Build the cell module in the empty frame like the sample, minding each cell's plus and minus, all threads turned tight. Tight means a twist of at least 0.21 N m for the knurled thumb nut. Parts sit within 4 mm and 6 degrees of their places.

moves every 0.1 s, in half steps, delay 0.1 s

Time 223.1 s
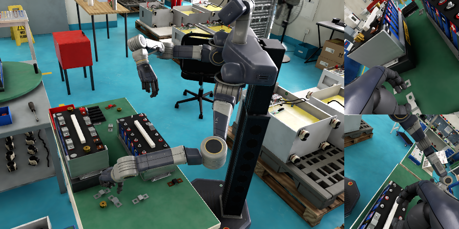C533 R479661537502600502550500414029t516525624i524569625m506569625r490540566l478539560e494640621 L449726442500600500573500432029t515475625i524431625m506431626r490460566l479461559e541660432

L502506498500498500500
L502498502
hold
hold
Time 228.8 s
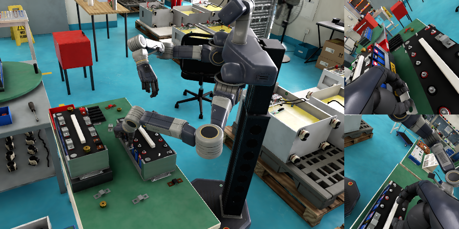C533 R479661537502600502550500414029t516525624i524569625m506569625r490540566l478539560e494640620 L457700494501600501556500417014t515469625i524440625m507440625r490457556l478458551e535644429

L518498590502510500500e452496524
L513512565502508500500
L507520537
L505516515500502500500
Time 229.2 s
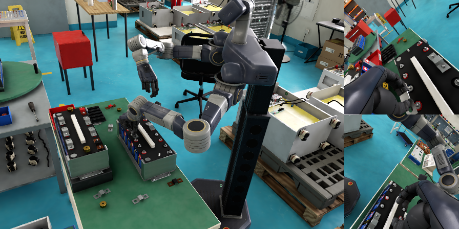C533 R479661538502600502550500414029t516525624i524569625m506569625r490540566l478539560e494640620 L461702514501600501549500413014t515469625i524440625m507440625r490457556l478458551e524644434

hold
hold
hold
L500506502
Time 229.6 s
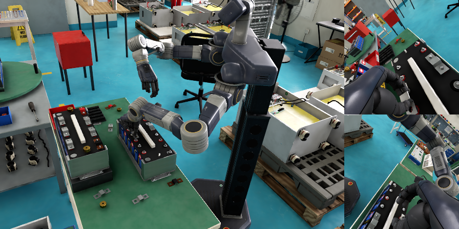C533 R479661537502600502550500414029t516525624i524569625m506569625r490540566l478539560e494640620 L461703514502600501549500413014t515469625i524440625m507440625r490457556l478458551e524644434

L500516500502500500500
L500520500m499507497
L502518500
hold
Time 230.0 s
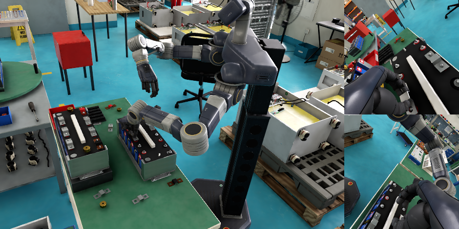C533 R479661537502600502550500414029t516525624i524569625m506569625r490540566l478539560e494640620 L460707514502600502549501413014t515469625i524440625m506440625r490457556l478458551e525647435

hold
hold
L502500502t501491498i500504499m499505498
Lt500497499i500501499m500502499
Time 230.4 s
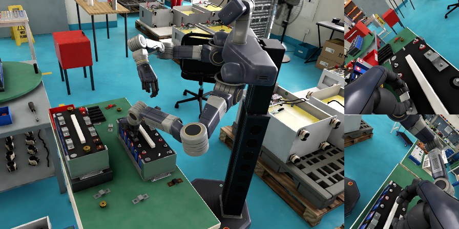C533 R479661537502600502550500414029t516525624i524569625m506569625r490540566l478539560e494640620 L460707514502600502549501413014t515469625i524440625m506440625r490457556l478458551e525648435

Lt500501500i500499500m500499500
Lt500502500i500498500m500498500
Lt500504500i500497500m500497500
Lt500505500i500496500m500496500
Lt500508500i500494500m500493500r500502504l501502503
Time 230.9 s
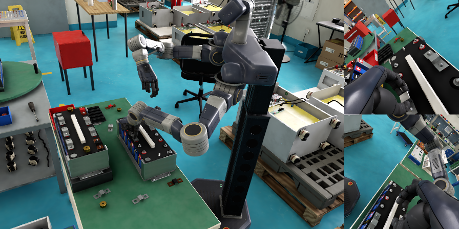C533 R479661538502600502550500414029t516525624i524569625m506569625r490540566l478539560e494640620 L460707514502600502549501413018t515470624i524438625m506438625r490457556l478458551e525648435

Lt500508500l500501503
Lt500508500i500495500r500502507l501502506
Lt500507500m500499500r500500504l500501503
R502496502 L502496500t500507501r500500502l500500502
